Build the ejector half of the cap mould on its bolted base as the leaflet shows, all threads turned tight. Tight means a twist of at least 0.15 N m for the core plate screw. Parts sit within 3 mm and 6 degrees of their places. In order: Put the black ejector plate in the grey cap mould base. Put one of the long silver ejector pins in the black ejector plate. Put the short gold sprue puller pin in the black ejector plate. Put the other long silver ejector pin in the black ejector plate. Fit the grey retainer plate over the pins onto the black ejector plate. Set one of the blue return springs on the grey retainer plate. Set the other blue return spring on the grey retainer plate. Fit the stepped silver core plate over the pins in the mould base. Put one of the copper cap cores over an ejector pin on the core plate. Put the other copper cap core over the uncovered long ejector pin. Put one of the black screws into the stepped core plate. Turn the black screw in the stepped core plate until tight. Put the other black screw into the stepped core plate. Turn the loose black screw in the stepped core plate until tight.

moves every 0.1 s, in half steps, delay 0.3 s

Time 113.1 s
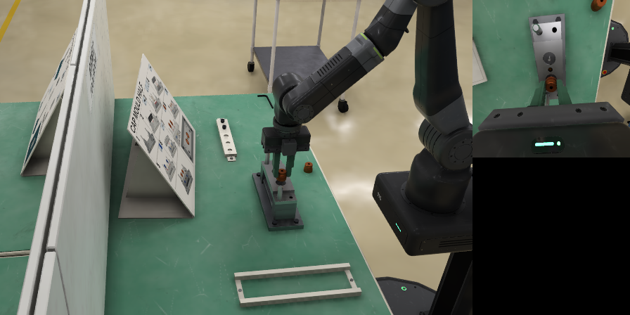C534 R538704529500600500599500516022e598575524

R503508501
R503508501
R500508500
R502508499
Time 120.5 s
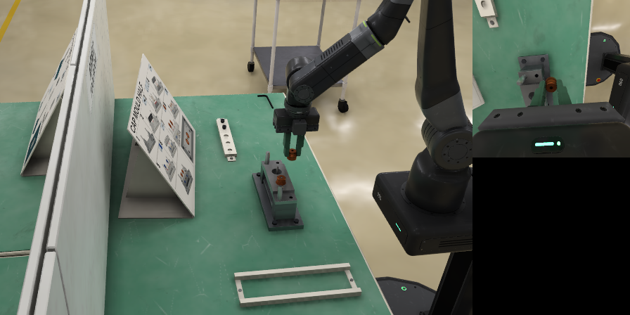C534 R545703552500600501599500515022e601573534

R489514485
R498512495
hold
hold
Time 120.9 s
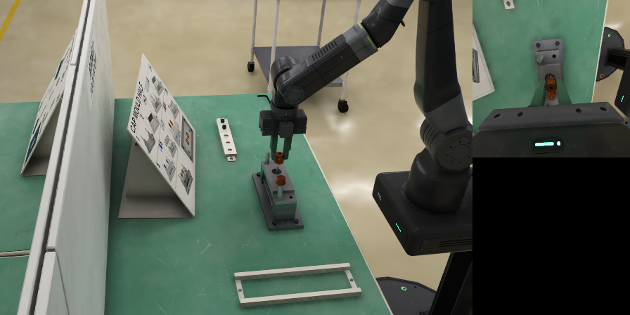C534 R536701542500600500599500516022e599574530

R503498501
hold
hold
hold
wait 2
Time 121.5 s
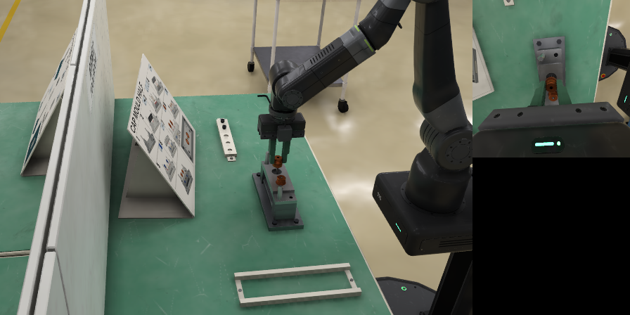C534 R536702541500600500599500516022e597575530

hold
R503500501
R503504501
R502508499
R502510499
R502510499
R503508501
R502508499
R500510500
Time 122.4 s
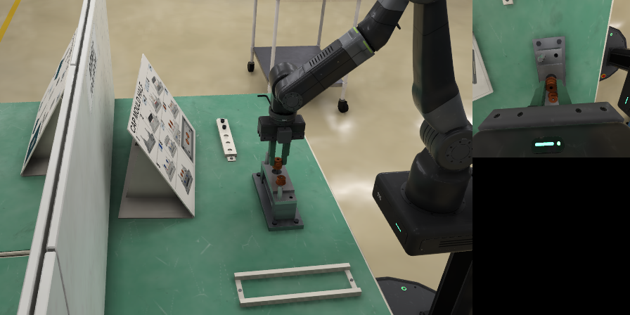C534 R536704541500600500599500516022e596576529

R500510500
R503510501
R502510499
R502510499
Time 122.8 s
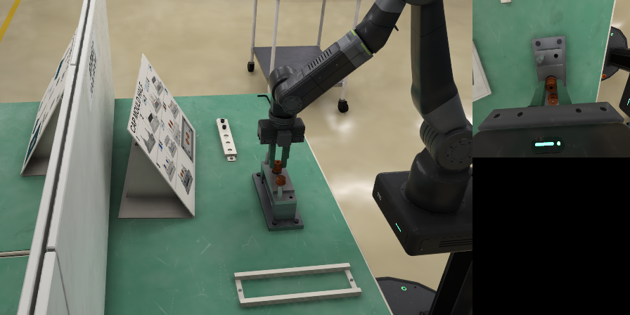C534 R536706541500600500599500516022e594576529

R502508499
R503506501
hold
hold
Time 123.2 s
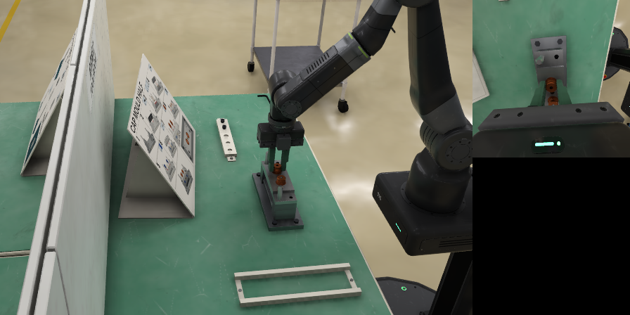C534 R536709541500600500599500516022e592577529

R502498499
hold
hold
hold
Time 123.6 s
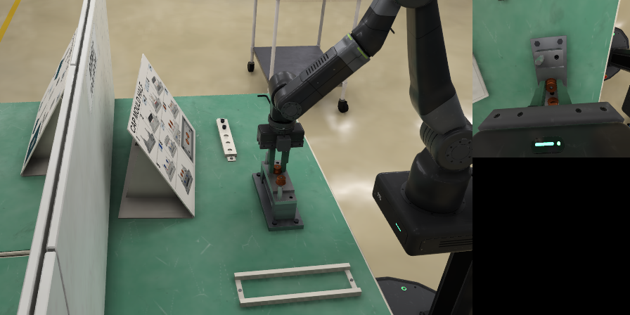C534 R536709541500600500599500516022e592578529

R502500499500500500511
hold
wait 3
R501498502
hold
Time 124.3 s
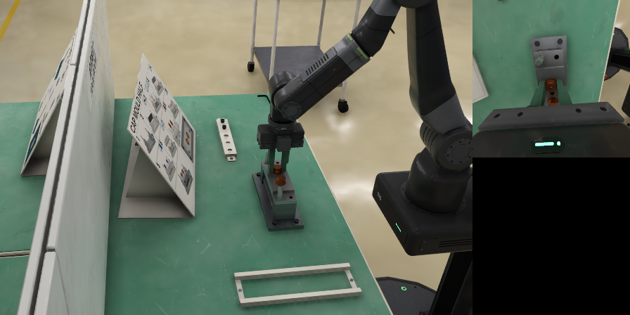C534 R536710541500600500599500516032e592578529

hold
hold
R502482499
R500464504
R489452529501496502500
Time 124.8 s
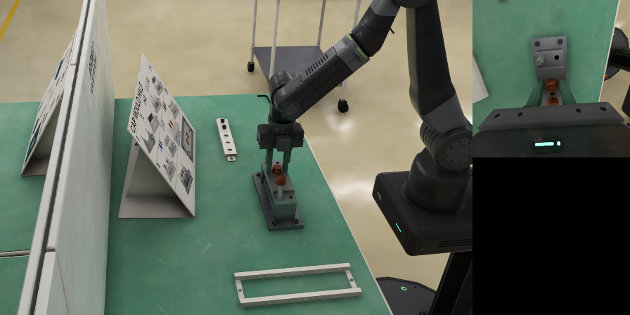C534 R536710541500600500599500516033e591578529

R476454559500490500493
R464474582500484500500
R459498595500482500500
R456516598500482500500
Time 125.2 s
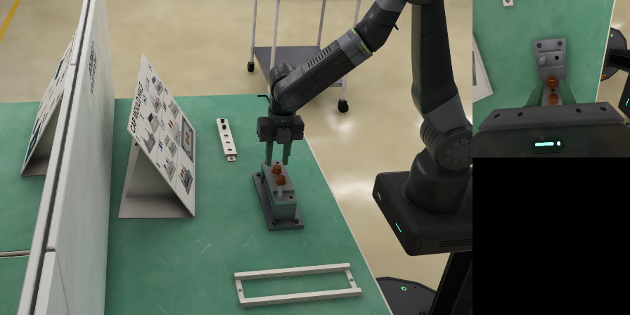C534 R535703543500600500598500517033e596576531

R456522598500482500500
R458524598502482499500
R458524598503482501500
R458526598501480502500
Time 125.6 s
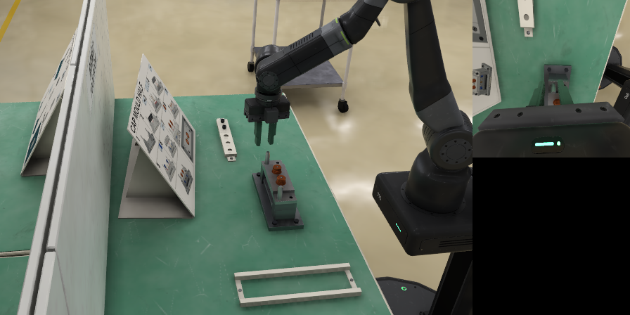C534 R526702563500600499596500529026e589579539

R458526598501480502500
R458526598503482501500
R457524596503482501500
R457524596501482502500
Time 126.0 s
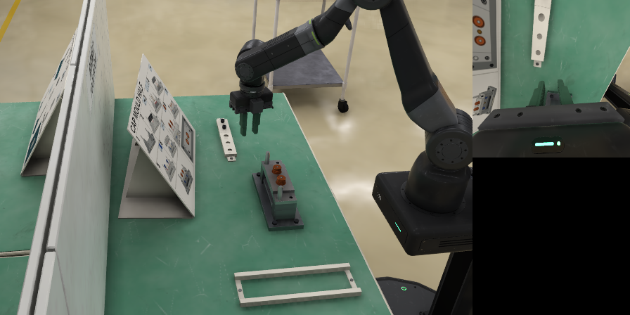C534 R517707584500600499590500543026e578587550

R459524595500482500500
R465528584500484500500
R471530568503488501500
R480526544503492501500
